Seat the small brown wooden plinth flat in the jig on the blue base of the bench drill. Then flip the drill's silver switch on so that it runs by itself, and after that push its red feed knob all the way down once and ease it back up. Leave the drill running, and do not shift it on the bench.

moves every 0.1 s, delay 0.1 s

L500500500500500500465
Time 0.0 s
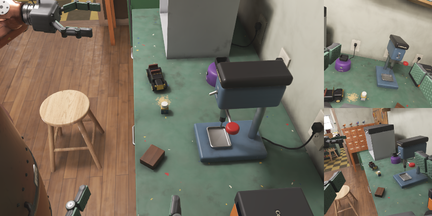C546 R485610306519507598598489482138e436675205 L448616453600507498498500400138e318652411

L504509494501502502500
L509522484502505505500
L515537474503508509500
L518546468503509511500
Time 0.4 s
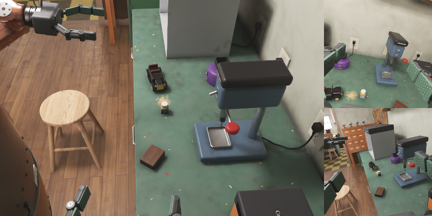C546 R485610306519507598598489482138e436675205 L450620450599510496495501400121e318652411

L520550465503510512500
L520552464504510513500
L520552464504511513500
L520552464504511513500
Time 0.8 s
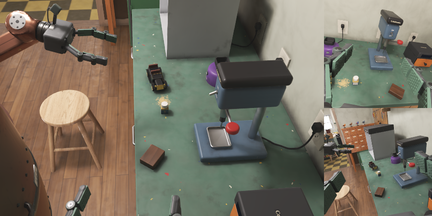C546 R485610306519507598598489482138e436675205 L457636439596523485484504401103e319652414

L520551464504511513500
L520551464504511513500
L520551464504511513500
L520552464504511513500
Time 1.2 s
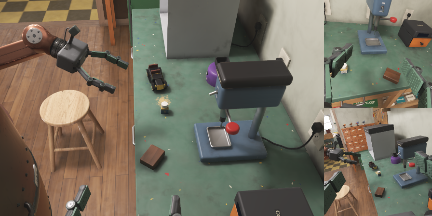C546 R485610306519507598598489482138e436675205 L464653427589537475471505404103e323650420

L520552464504510513500
L520551465504510513500
L520551465504510513500
L519551465504511513500
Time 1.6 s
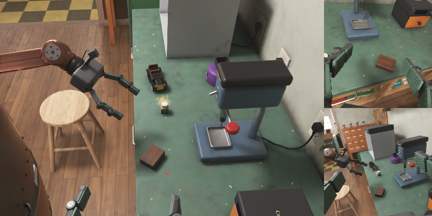C546 R485610306519507598598489482138e436675205 L471671415580551467460504409103e331649430

L519550466504511512500
L518547467504510512500
L514536475503508509500
hold
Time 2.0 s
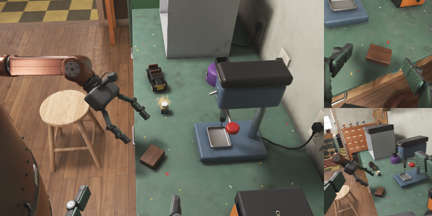C546 R485610306519507598598489482138e436675205 L478687404568562460449501414103e345650440

L502507495
L499501499
hold
hold
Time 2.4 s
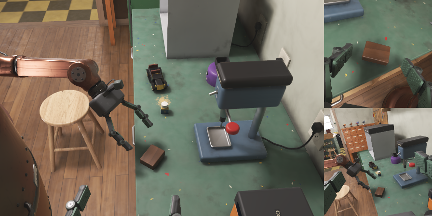C546 R485610306519507598598489482138e436675205 L479691402564565459446500416103e350651442

L504507497
L508515494
L513524490
L516527489
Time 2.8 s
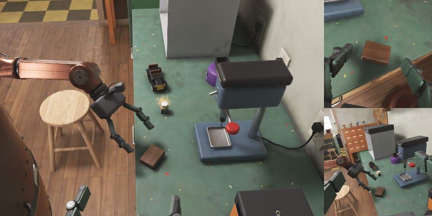C546 R485610306519507598598489482138e436675205 L481695400564565459446500416103e353654441

L514526489
L511521492
L507517494
L505513496500500500460
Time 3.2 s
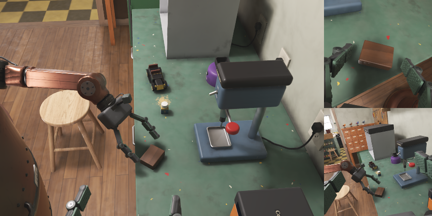C546 R485610306519507598598489482138e436675205 L485702397564565459446500416103e356658439

L503511498
L502507500
L500504500
hold
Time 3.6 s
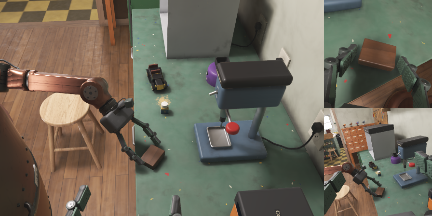C546 R485610306519507598598489482138e436675205 L486705397564565459446500416079e358661438

hold
hold
L500490500
L500478500
